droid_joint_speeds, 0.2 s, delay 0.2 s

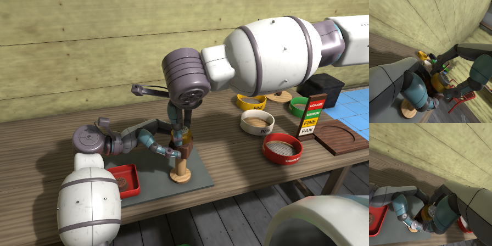R joints 133 -6 -98 96 65 -92 110, 620 318 188, -1 1 -100, 99 -13 -1, 51, tips 22 22 153, 30 92 155, 6 93 154. L joints 42 31 18 99 104 -90 20, 622 320 137, -32 -91 -26, -95 33 1, 52, tips 22 -21 153, 30 -92 155, 5 -93 154. Torso joints 372. Base. Camera 50 324 622, 82 -3 -58, -2 -100 1

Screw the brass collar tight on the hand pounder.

[-0.10, -0.36, 0.02, -0.81, 0.70, -0.66, 1.36, 0.71, -0.002, -0.009, -0.001, 0.002, 0.007, 0.001, -0.002, 0.005, 0.000, -0.01, -0.01, 0.00, 0.00, -0.01, 0.00, -0.01, 0.69, -0.008, 0.002, 0.000, 0.000, 0.000, 0.000, 0.000, 0.000, 0.000, 0.007, 0.000, 0.000, 0.00]
